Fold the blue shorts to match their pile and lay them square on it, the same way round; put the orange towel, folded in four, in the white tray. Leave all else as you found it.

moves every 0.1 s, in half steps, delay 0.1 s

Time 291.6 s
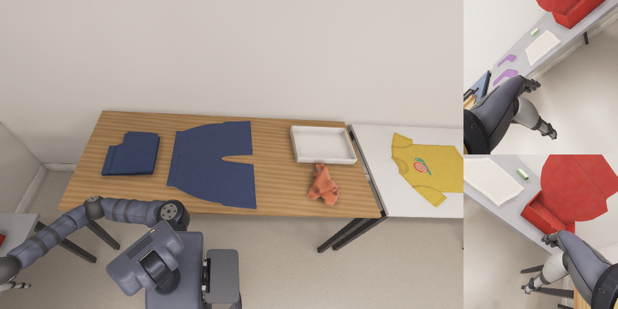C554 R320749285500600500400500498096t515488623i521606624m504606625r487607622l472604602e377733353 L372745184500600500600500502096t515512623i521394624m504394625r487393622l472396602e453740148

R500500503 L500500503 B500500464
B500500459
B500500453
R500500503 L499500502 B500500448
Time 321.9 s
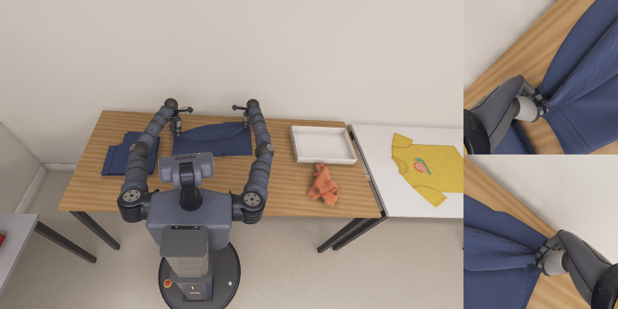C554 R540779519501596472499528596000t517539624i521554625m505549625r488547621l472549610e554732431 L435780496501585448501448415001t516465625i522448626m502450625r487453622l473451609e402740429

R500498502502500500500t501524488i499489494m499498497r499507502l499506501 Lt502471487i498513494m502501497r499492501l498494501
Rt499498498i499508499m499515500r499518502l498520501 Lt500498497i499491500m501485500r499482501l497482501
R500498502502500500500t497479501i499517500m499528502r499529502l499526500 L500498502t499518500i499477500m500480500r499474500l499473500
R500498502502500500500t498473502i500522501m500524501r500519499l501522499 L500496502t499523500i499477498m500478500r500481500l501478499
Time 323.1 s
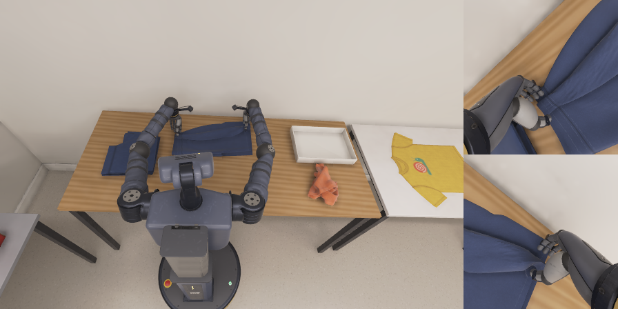C554 R539778520500597477498523597046t515516625i521577625m504577625r487577621l472579609e556732430 L435778498500586450501450414046t515484624i521423626m504423625r487423622l473421609e402739429

R500498502502500498500 L500498502502500500500
hold
hold
hold
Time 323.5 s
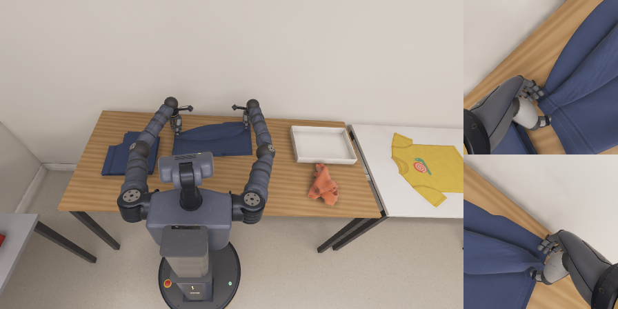C554 R539778521501597478498522597046t515516625i521577625m504577625r487577621l472579609e556732430 L435778498500587450502450413046t515484624i521423626m504423625r487423622l473420609e402739429

hold
R498492498502500500500 L500494498504500499500
R497486493506500501500e528498493 L499486496508500499500
R496482491508500501500 L499482494510500500500
R496480491508500499500 L499480492512500500500
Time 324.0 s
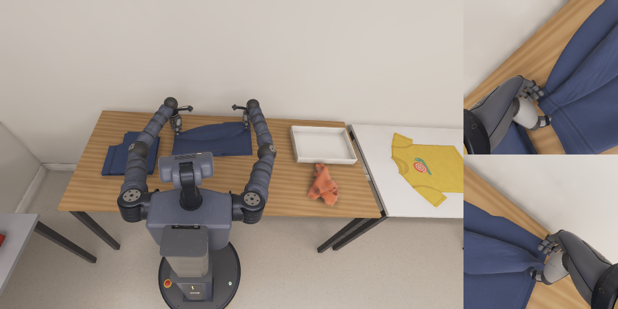C554 R539777520501598480498520598046t515516625i521577625m504577625r487577621l472579609e559732429 L435777498501588453501453412046t515484624i521423626m504423625r487423622l473420609e400740429

R496480491508500499500 L501478492514500501500
R496478491510500500500 L499478492514500501500
R494476489510500502500 L499476492514500499500
R494476489510500502500 L499474492516500499500
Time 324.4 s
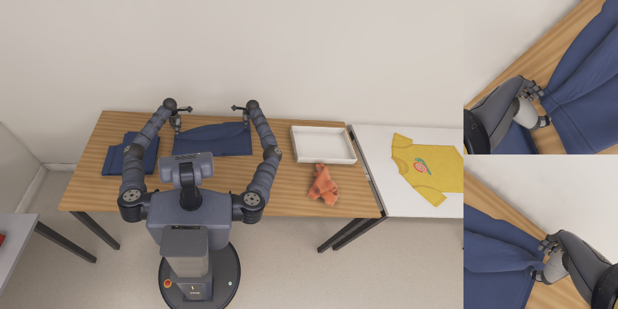C554 R538772519501599486499514599046t515516625i521577625m504577625r487577621l472579609e565733426 L435772496500593462502462407046t515484624i521423626m504423625r487423622l473420609e395741427

R496476489510500500500 L501474492516500501500
R496478491510500500500 L499478492514500501500
R494480491508500501500 L502480490514500501500
R496482491508500501500 L499482492512500500500e479498492
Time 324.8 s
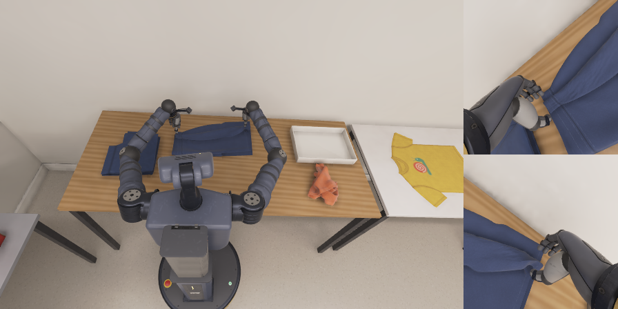C554 R537767517500600494498506600046t515516625i521577625m504577625r487577621l472579609e570734424 L435767495500596473502473404046t515484624i521423626m504423625r487423622l473420609e390743425

R496484491508500499500 L499484494510500500500
R497486493506500499500 L499484494510500500500
R499490496
hold
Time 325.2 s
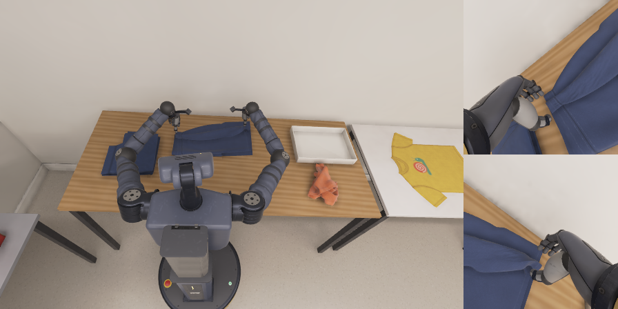C554 R536764515500600500499500600046t515516625i521577625m504577625r487577621l472579609e574734422 L435764494500598482502482402046t515484624i521423626m504423625r487423622l473420609e386743423

hold
hold
R491502494500498500500t500505500i500496500m500496500r500496500l500496500 L513500498502500500500t500496500i500505500m500504500r500504500l500504500
R482504487500496500500t500506500i500495500m500495500r500495500l500495500 L523500498504500499500t500495500r500505500l500505500
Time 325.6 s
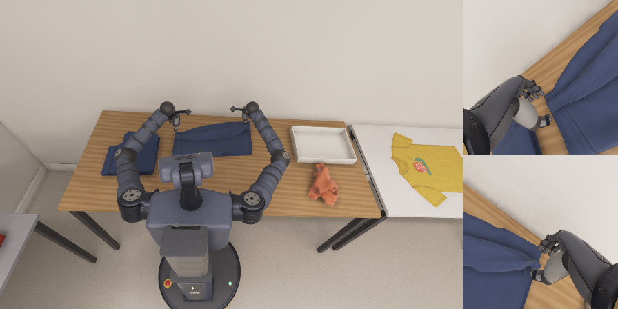C554 R536763515500600500499500600046t515516625i521577625m504577625r487577621l472579609e574734422 L435763494500598483502483402046t515484624i521423626m504423625r487423622l473420609e386743423

R481506482500496500500t500506500i500495500m500495500l500495500 L529504497504500499500i500506500m500504500r500505500
R481508482500496500500t500504500i500495500m500495500r500496500l500496500 L531506498504500501500t500496500i500504500m500504500r500504500l500504500
R481510482500496500500t500509498i500495499m500498499 L531506496504500501500t500496500m500504500l500503500
R479510482500494500500t500502500i500498500m500498500 L531508496506500501500t500493499i500505499m500502500
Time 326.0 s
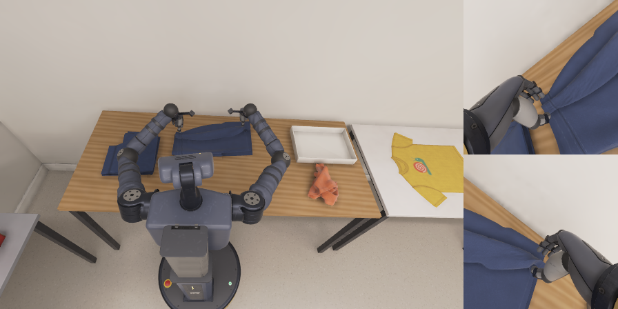C554 R533764512500600500496500600035t515522625i521572625m504572625r487573621l472574609e575735421 L440764494500599485502485401036t515479624i521429626m504427625r487428622l473425609e388744424

R477510482500494500500t501508498i500496499m500498499 L533510496506500499500t500498500i500501500m500501500
R477514482500494500500t500497501i500501501m500499501 L533512496506500499500t500494499i500504499m500502500
R479516484500494500500 L531516496506500501500t500502500i500498500m500501500
R479518484500492500500 L533518496506500501500
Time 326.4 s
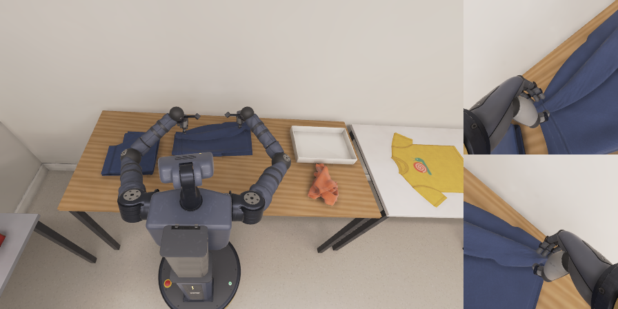C554 R528767508500600500492500600025t516529623i521567625m504569625r487570621l472572609e576737420 L447766493500599489502489401028t515474624i521432625m504430625r487430622l473428609e392746424

R478518486500492502500 L533520496506500499500t500503501
R480522488500494502500 L529520495506500499500
R479522490500494500500 L527522497508500499500
R481520491500492500500 L525522498508500499500
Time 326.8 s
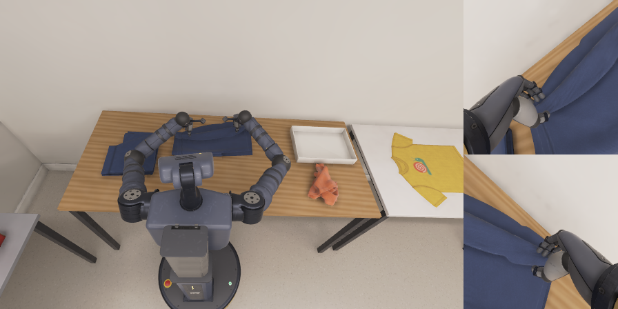C554 R523771505500600500486500599030t515525625i521569626m504569626r487570621l472572609e576740419 L455771492500600494502494400030t515475624i521431625m504431625r487430622l473428609e395749424

R485520495500494500500 L521522498506500501500
R488522498500496500500 L517522495504500501500
R488522500 L517522497
R490522500500498500500 L514522499
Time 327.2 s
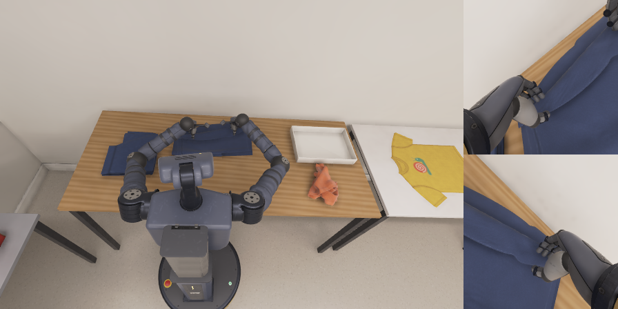C554 R519776504500600500482500598030t515524625i521569626m504569626r487570621l472572609e575743419 L460775492500600499502499400030t515475625i521431625m504431625r487430622l473428609e397752423

R492522499 L510522500502500500500
R494522499e498502500 L508524499e499508496
R494520499 L508524499e500504498
R496518501 L504522499
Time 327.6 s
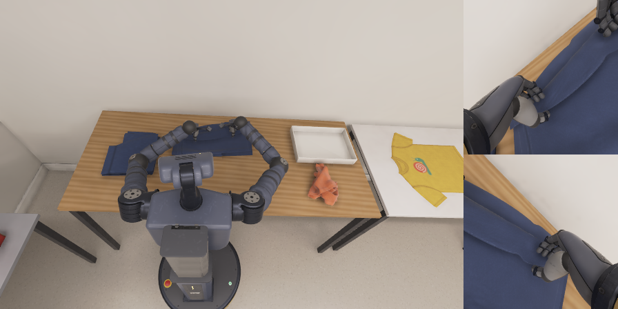C554 R518780504500600500481500598030t515524625i521569626m504569626r487570621l472572609e574744419 L462780492500600500502500400030t515475625i521431625m504431625r487430622l473428609e398754423

R498512500 L502514498
hold
hold
hold
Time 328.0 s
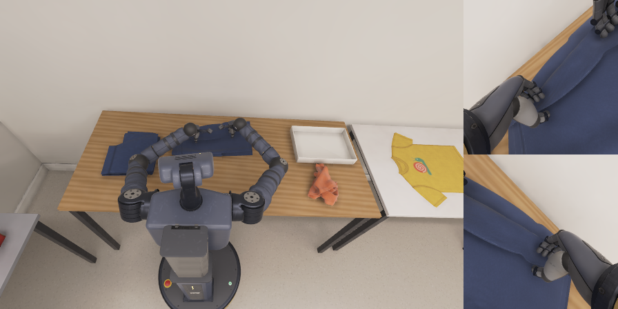C554 R517783504500600500481500598030t515524625i521569626m504569626r487570621l472572609e574745419 L463784492500600500502500400030t515475625i521431625m504431625r487430622l473428609e398755423

hold
R500500502t500504500i500495500m500496500r500497500l501496500 L500500502t500496500i500502500m500503500r500504500l500503500
Rt500506500i500493500m500494500r500496500l501495500 Lt500494500i500504500m500504500r500505500l500505500
R498500502i500493500m500494500r500496500l500495500 L500500502m500504500r500505500l500505500
Rt500505500i500493500m500494500r500496500l500495500 L500500502t500495500i500504500m500504500r500505500l500505500
R500500502t500505500i500493500m500494500r500496500l500495500 L502500502t500496500i500504500m500504500r500505500l500505500
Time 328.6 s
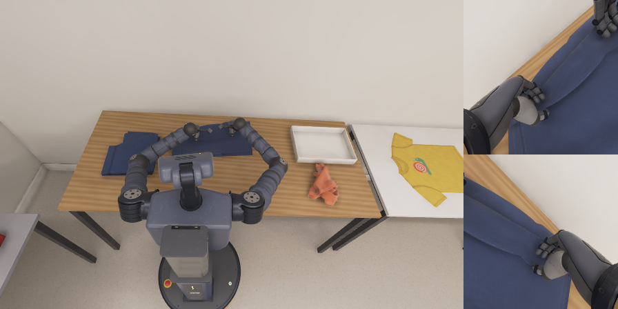C554 R517783504500600500481500598020t515529625i521563626m504564626r487567621l473567609e574745419 L463784492500600500502500400021t515470625i521434625m504435625r487435622l472432609e399755423

R500500502i500492499m500494499r500496500l500495500 L502500502t500495500i500504500m500504500r500505500l500505500
R500502502t500505500i500492499m500494499r500496500l500495500 L500500502t500495500i500504500m500504500r500505500l500505500
R500502502t500505500i500493500m500494500r500496500l500495500 L500500502t500495500i500504500m500504500r500505500l500505500
R500500502t500505500i500494500m500495500r500496500l500495500 L500500502t500495500i500505500m500504500r500506500l500505500
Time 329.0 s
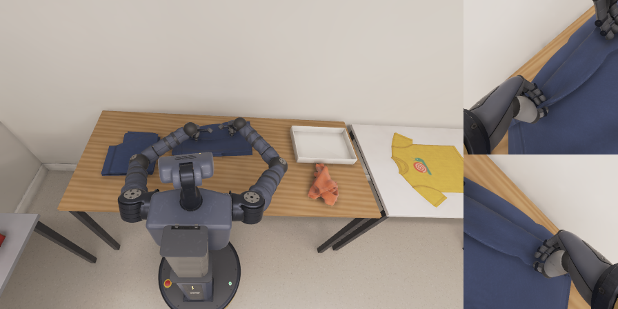C554 R517783504500600500481500598008t515534625i521556626m504558625r487562621l472562609e573745419 L463784492500600500502500400013t515466625i521438625m504439625r487440622l472438609e399755423

R500500502t500506500i500494499m500495500r500496500l500495500 L500500502t500495500i500505500m500505500r500506500l500505500
Rt500506500m500494500r500496500l500495500 Lt499495500i500505500m500505500r500506500l500506500
Rt500507499m500495500r500495500l500494500 Lt499494500i500505500m500505500r500506500l500506500
Rt500508499m500496500r500495500l500494500 Lt500493500i500506500m500505500r500505500l501506500
